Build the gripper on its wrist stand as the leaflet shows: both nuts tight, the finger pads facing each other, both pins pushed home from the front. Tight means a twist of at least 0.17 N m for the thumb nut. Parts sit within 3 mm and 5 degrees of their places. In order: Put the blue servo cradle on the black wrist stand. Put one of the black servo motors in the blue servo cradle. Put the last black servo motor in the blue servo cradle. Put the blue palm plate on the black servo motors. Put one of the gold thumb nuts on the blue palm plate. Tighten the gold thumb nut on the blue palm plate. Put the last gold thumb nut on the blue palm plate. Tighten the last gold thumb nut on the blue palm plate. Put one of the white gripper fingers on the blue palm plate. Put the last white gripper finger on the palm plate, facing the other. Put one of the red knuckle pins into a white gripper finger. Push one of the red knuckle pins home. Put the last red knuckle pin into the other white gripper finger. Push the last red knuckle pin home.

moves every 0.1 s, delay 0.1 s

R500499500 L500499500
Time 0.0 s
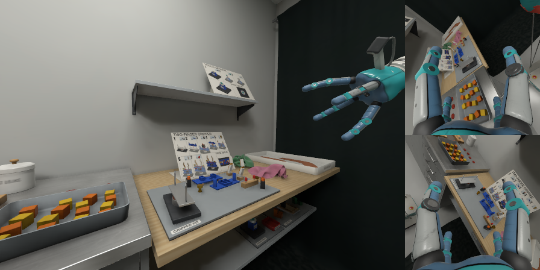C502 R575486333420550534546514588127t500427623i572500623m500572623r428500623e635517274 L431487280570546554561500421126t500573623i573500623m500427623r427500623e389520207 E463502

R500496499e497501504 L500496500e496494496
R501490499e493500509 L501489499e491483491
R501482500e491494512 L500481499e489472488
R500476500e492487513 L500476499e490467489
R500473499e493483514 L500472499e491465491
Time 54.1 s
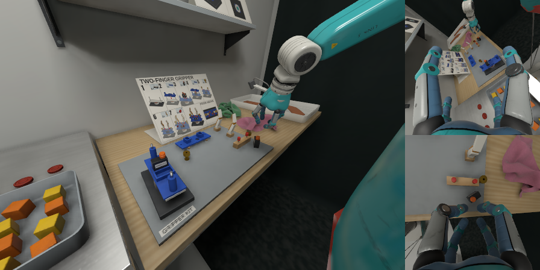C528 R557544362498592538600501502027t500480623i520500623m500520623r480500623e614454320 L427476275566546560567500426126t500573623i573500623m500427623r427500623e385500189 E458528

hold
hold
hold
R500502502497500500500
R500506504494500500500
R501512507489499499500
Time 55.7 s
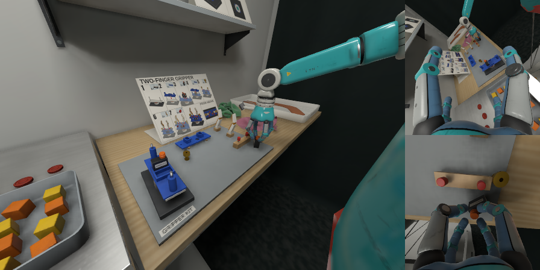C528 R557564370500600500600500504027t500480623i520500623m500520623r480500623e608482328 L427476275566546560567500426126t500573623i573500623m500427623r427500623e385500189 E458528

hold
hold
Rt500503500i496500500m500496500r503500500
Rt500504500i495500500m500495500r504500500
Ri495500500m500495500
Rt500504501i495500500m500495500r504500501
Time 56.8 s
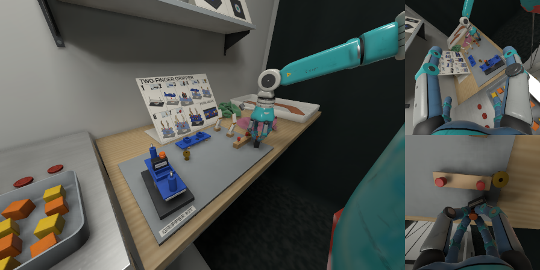C528 R557564370500600500600500504013t500488623i515500624m500514624r488500623e608482328 L427476275566546560567500426126t500573623i573500623m500427623r427500623e385500189 E458528

Rt500504497i490500496m500489495r507500496
Rt500512492i478500488m500476487r518500488
Rt500516490i474500485m500473484r521500484
Rt500514491i476500486m500475485r521500486
R500496499r520500487
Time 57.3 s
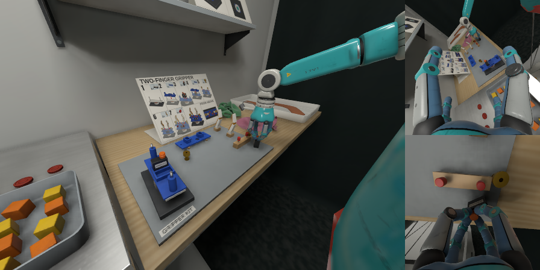C528 R557564370500600500600500504010t500490622i514500623m500513623r491500622e608482328 L427476275566546560567500426126t500573623i573500623m500427623r427500623e385500189 E458528

R500494499
R501491500t500513492
R501488500
R500486499
R500487499
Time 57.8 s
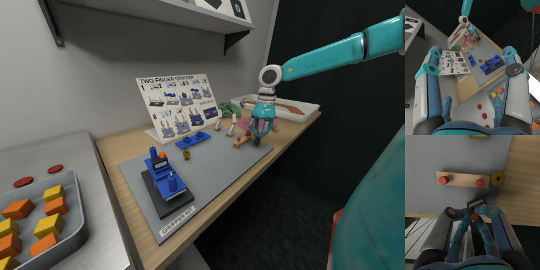C528 R557560370500600500600500504010t500490622i514500623m500513623r491500622e609480327 L427476275566546560567500426126t500573623i573500623m500427623r427500623e385500189 E458528

R500489500
R500492500i476501485m501475484r519501487
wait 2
Ri476501485m501475484r519501487
Ri476501485m501475484r519501487
Ri476501485m501475484r519501487
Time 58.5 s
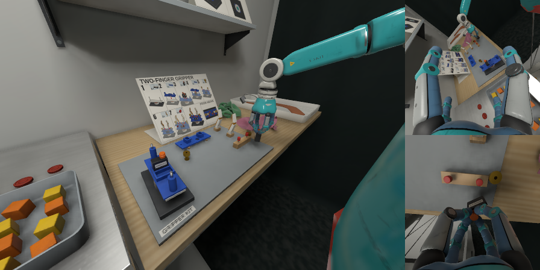C528 R557556370500600500600500504010t500490622i514500623m500513623r491500622e609477327 L427476275566546560567500426126t500573623i573500623m500427623r427500623e385500189 E458528

Ri476501485m501475484r519501487
Ri476502485m502475484r519502487
Ri476502485m502475484r519502487
R501498499i476502485m502475485r519502487
R501492499i476502485m502475485r519502487
R501485500i476502485m502475484r519502487
R500475500t501513493i476502485m502475484r519502487
R499466498i476502485m502475484r519502487
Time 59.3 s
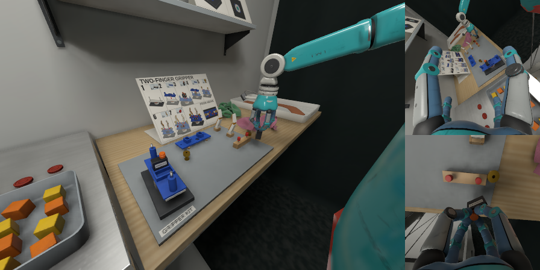C528 R558552370500600500600500504010t500490622i514500623m500513623r491500622e610475327 L427476275566546560567500426126t500573623i573500623m500427623r427500623e385500189 E458528

R495461496500501500500t501513493i476502485m502475484r519502487
R489463492500503500500t501513492i476502485m502475484r519502487
R481471486500505499500t501513492i476502485m502475484r519502487
R472480480500506499500t501513492i476502484m502475484r519502487
R465490476500508499500t501513492i476502484m503475484r519502487
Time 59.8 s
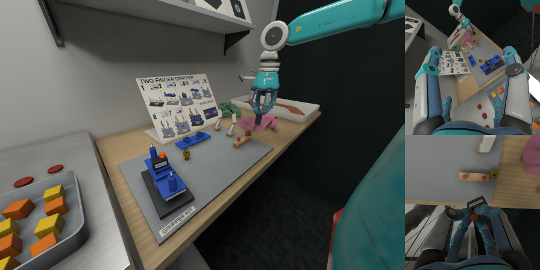C528 R551535366501600500600499498010t500490622i514500623m500513623r491500622e610466327 L427476275566546560567500426126t500573623i573500623m500427623r427500623e385500189 E458528

R460496473501509499500t501513492i476502484m503475484r519503487
R457498471501509500500t501513492i476503485m503475484r519503487
R457499470500510500500i476503485m503475484r519503488
R457499470500510499500t501513493i476503485m503474484r519503488
R457498471501509499500t501512493i476503485m503474484r519503488
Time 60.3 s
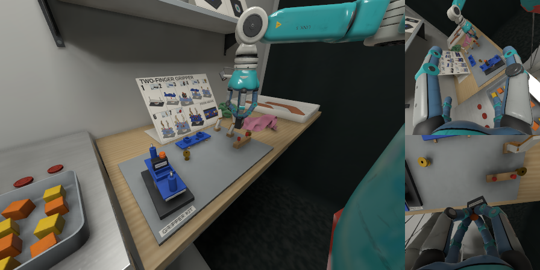C528 R528534350501600500598499481010t500490622i514500623m500513623r491500622e599477334 L427476275566546560567500426126t500573623i573500623m500427623r427500623e385500189 E458528

R457498471501509500500t501512492i476503484m503474483r519503487
R457499470500510500500t501513492i476503484m503474483r519503487
R457499470500510499500t501513492i475503484m503474483r519503487e452513511
R457498470500510499500t501512493i475503485m503474484r519503488e451503510
R457498470501510500500t501512493i475503485m503474484r519503488e450498507
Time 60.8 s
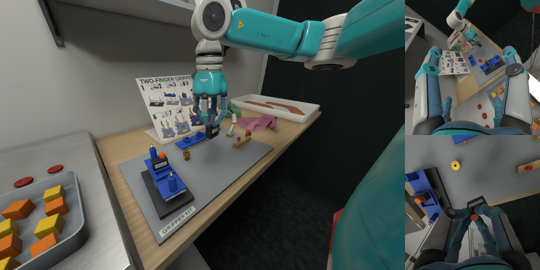C528 R503534334503600501593497464010t500490622i514500623m500513623r491500622e576489342 L427476275566546560567500426126t500573623i573500623m500427623r427500623e385500189 E458528

R458499470501510500500t501512493i475503484m503474483r519503488e450497504
R458499471500509500500t501512493i475503484m503474483r519503488e450494501
R460499472500509500500t501512493i475503484m503474483r519503488e452497497
R466502476500508500500t501513492i474503482m503473481r520503486
R474507480500506500500t501514491i472503481m503471480r521503485
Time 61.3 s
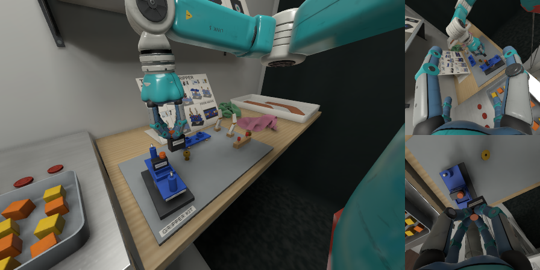C528 R480534318504600501585497448010t500490622i514500623m500513624r491500622e548487343 L427476275566546560567500426126t500573623i573500623m500427623r427500623e385500189 E458528

R483512487501504500500t501514491i472503481m503471480r521503485
R491517493500502500500t501514491i472503481m503472480r521503485
R496518497t501514492i472503481m503471480r521503486
R500515498t501514492i472503481m503471480r521503486
R501510499t501514492i472503481m503471480r521503486
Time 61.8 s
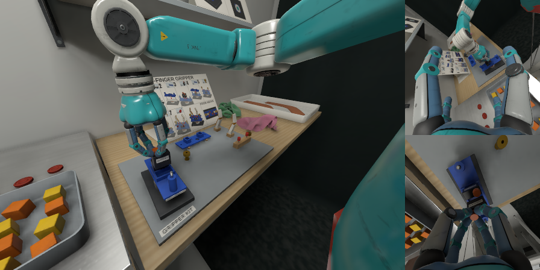C528 R473543314505600501582496443010t500490622i514500623m500513623r491500622e538492339 L427476275566546560567500426126t500573623i573500623m500427623r427500623e385500189 E458528

R501506499t501514492i472503481m503471480r521503486
R501503500t501514492i472503481m503471480r521503486
Rt501514492i472503481m503471480r521503486
Rt501514492i472503481m503471480r521503486
Rt501514491i472503480m503471480r521503486
Rt501514491i472503480m503471479r521503486
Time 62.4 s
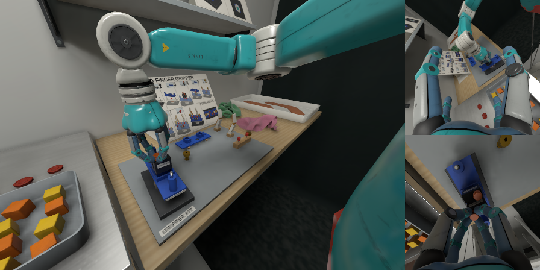C528 R474546314505600501582497443010t500490622i514500623m500513623r491500622e538494339 L427476275566546560567500426126t500573623i573500623m500427623r427500623e385500189 E458528

R500498499t501514491i472503480m503471479r521503486
Rt501514491i472503480m503471479r521504486
Rt501514491i472503480m503471479r520504486
Rt501514492i472503480m504471479r520504486
R501499499t501514492i472503480m504471479r520504486
R501501499t501513492i472503480m504471479r520504486
R501503499t501514492i472503480m504471479r520504486
R501504500t501511493i474503482m504473482r517504489
